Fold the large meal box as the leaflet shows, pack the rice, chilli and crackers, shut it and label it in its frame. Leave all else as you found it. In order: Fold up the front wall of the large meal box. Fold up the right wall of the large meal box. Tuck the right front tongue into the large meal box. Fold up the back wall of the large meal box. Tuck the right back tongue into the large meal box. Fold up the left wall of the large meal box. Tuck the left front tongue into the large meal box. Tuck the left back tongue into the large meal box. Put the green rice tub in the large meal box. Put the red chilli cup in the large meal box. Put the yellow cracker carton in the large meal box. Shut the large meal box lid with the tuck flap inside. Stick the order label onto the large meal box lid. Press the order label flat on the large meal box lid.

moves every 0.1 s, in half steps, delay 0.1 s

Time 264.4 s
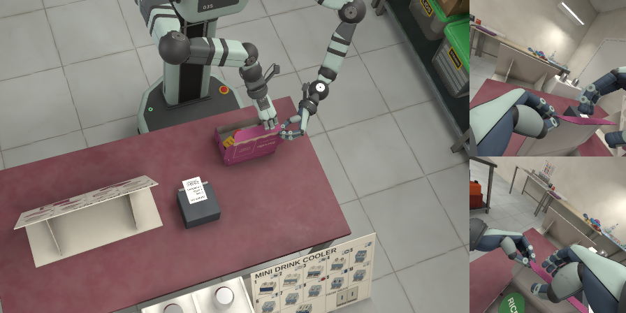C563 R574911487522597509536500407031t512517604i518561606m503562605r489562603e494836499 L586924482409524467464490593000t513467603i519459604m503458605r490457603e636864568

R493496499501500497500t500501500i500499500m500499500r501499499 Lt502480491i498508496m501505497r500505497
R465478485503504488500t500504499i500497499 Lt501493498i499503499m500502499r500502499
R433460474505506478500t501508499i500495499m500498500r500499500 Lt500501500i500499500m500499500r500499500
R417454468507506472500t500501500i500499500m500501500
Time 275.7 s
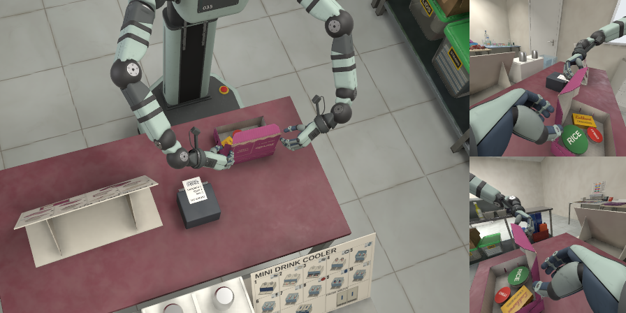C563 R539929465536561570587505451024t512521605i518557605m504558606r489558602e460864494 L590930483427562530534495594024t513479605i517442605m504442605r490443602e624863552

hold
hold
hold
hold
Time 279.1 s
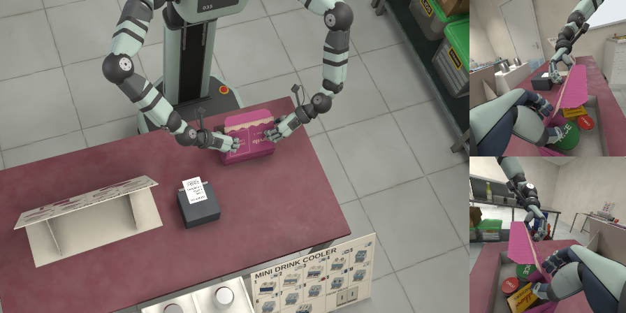C563 R542935481531580551591491459031t514517605i518561605m504561606r489561602e454860495 L578936493445581521548510587032t514483604i518438605m504439605r489439602e619849548

R491530528466498487500m500501500r500501500 L491528528465502490500i500498501m500499500r500499500
R492532526465500485500 L491532524465500490500m500499500
R495530522469500486500 L492532521467500491500
R497518512481500491500 L495520513480500496500i500501500
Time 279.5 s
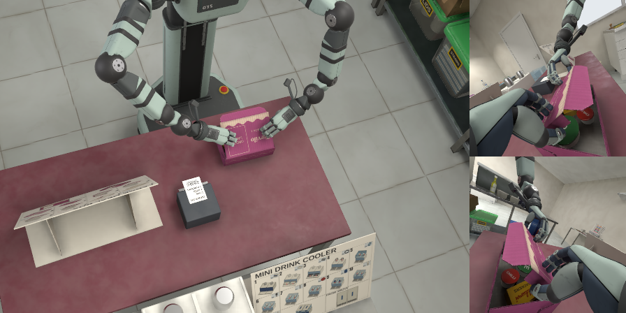C563 R540942486538588529590472466034t513515605i518562605m504562606r489562602e448863497 L576943498452588500551528581036t513485604i518436606m504438605r489438602e620851549

L498506505493500499500t499498500
Rt499502500
Li500501499
Rt500503499 L501498502t500500501i500499499m500497500r500497500
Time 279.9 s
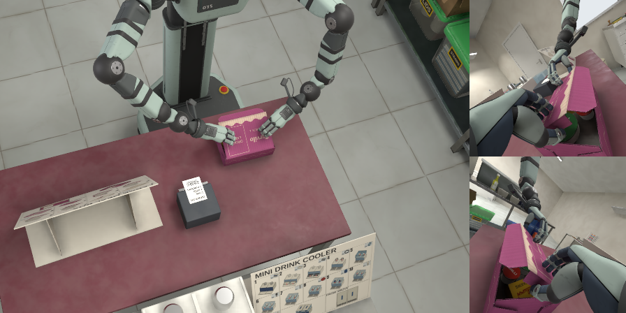C563 R540945487542588521589466468035t513515605i518562605m504562606r489563602e447866498 L576945499454588491552535578036t513485604i518437606m504437605r489438602e621853549

R496500500t500503499 L507494501t500504500i500494499m499493500r500493500
R491500500 L513488500t500509500i500491500m499489500r500490500
L514480492t500513499i500489500m500489500r500489500
Rm500499499 L509474485503498501500t500513499i500490500m500491500r500490500
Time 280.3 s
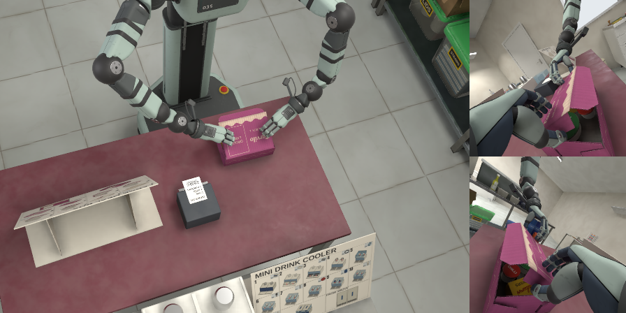C563 R539945487542588521588466468034t512516604i518563605m504563606r489563602e446866498 L578943498454588492552534578052t512493605i518429605m503428605r489428602e622852550

L504476485511492499500t500507500
L500482487517486499500t500502500i500497500
L499484487522482499500e493470499
L497486488526478499500
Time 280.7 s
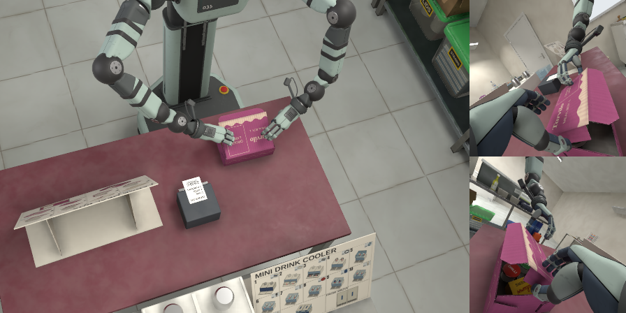C563 R539945487542588521588466468034t512516604i518563605m504563605r489563602e446866498 L578940495454589496546527585065t512500604i518422605m503423605r489422602e621847549

Ri500499500 L497486488528476498500
Rt501501501 L498486490530476497500
L498486490528478498500
Ri500498499 L498486490528478498500
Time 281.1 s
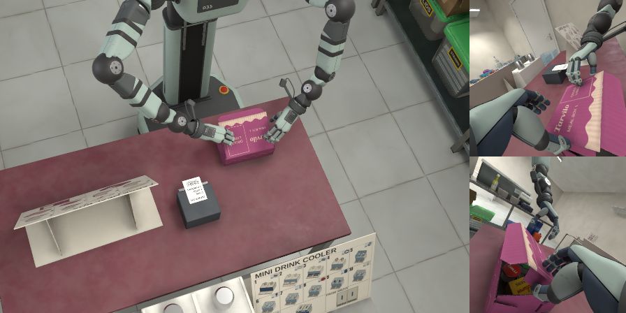C563 R539945487542588521588466468034t512516604i518563606m504563605r489563602e446866498 L578937492455589507530507595064t512499604i518422605m503423605r489422602e618840549

L498488490528476498500
L499488489528476498500
Ri500499500 L499488489529478500500
L499488489526480499500
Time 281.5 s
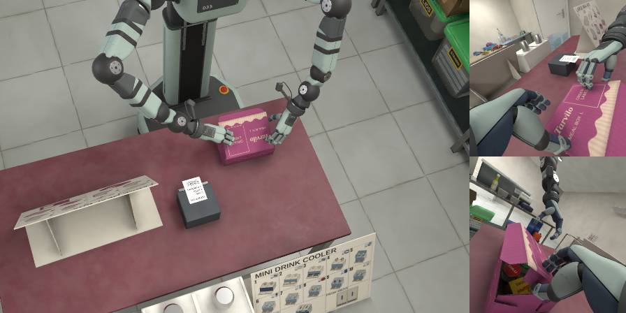C563 R539945487542588521589466468033t513517605i518562605m504562605r489563602e446866498 L578934490453587518513486598064t512499604i518422605m503423605r489422602e613834547

Rt501501499 L498492496514488498500
L498496501
L501498502500500500500
hold
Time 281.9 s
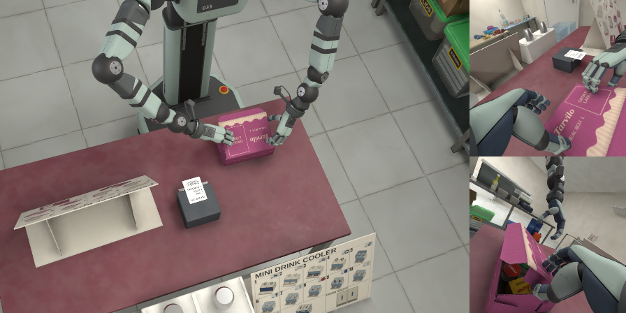C563 R539945487542588521588466468033t513517604i518562605m504562605r489563602e446866498 L577933489452585523505477597064t512499604i518422605m503423605r489422602e610831546

hold
L490512493509490500500
L483526482519480498500
Ri500500501 L478532477523478498500
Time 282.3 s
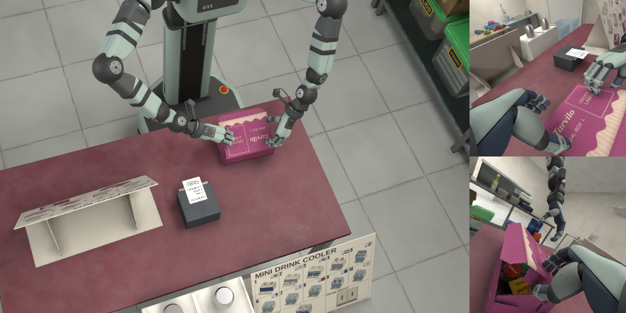C563 R539945487542588521589466468033t513517604i518562605m504562605r489563602e446866498 L576935487451584524500472596064t512499604i518422605m503423605r489422602e609832545

Rt500500501 L477532478523478498500
L476534482523476498500
L476532487521476497500
Rt500501500 L478530490521478497500
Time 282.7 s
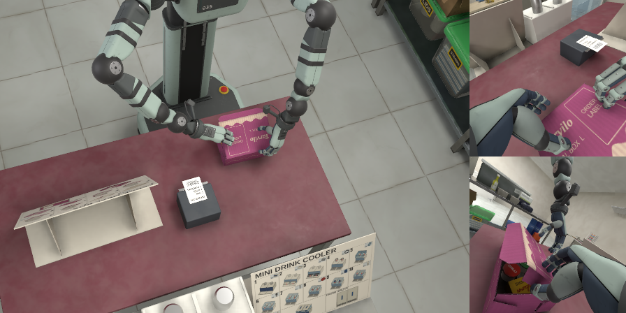C563 R539945487542588522588466468033t513516605i518562606m504562605r489563602e446866498 L571942483447580530484456588064t512499604i518422605m503423605r489422602e602839539

L479530492519482498500
L485530500513490500500
R498496501i500500499 L492528506507496501500
R491486500t500500499 L498516505
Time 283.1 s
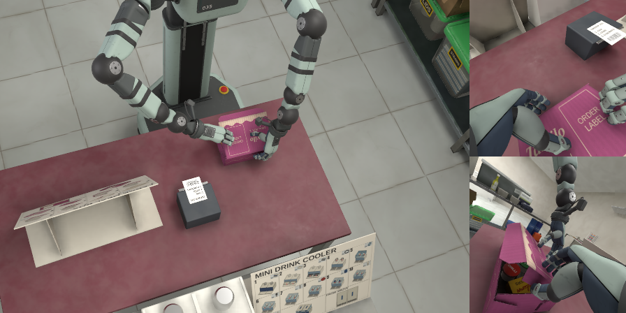C563 R539945487542588522588466468033t513516605i518562606m504562605r489563602e446866498 L567949481444576534474446580064t512499604i518422605m503423605r489422602e597845535

R479474503499500503500t500503499i500498499m500499500r500499500
R471458518494496507500t500506500i499500500m500496501r500495500e464468512
R470448536490494511500t500504500i500501500
R471446553487492515500t500503500m500495500r500495500
